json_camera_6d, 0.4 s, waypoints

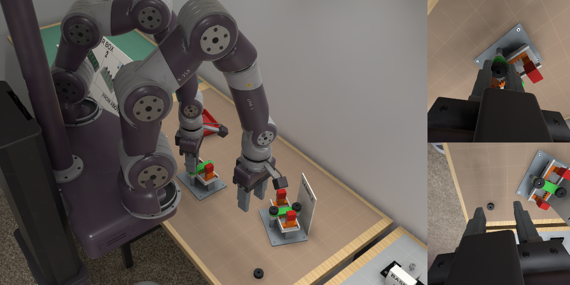R 92 139 1095, -2 76 65, 72 -44 54, 47. L -63 66 1329, -2 76 65, 22 -63 75, 25. Base. Camera 1001, 1 -76 -65
{"right": {"position": [0.092, 0.139, 1.095], "rotation": [-0.697, -0.476, 0.536, 0.717, -0.441, 0.540], "gripper": 0.047}, "left": {"position": [-0.063, 0.066, 1.329], "rotation": [-0.975, -0.154, 0.159, 0.221, -0.627, 0.747], "gripper": 0.025}, "base": [0.000, 0.000, 0.000]}

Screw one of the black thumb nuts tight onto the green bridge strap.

{"right": {"position": [0.092, 0.139, 1.095], "rotation": [-0.697, -0.476, 0.536, 0.717, -0.442, 0.540], "gripper": 0.047}, "left": {"position": [-0.064, 0.070, 1.332], "rotation": [-0.953, -0.208, 0.220, 0.302, -0.612, 0.731], "gripper": 0.000}, "base": [0.000, 0.000, 0.000]}
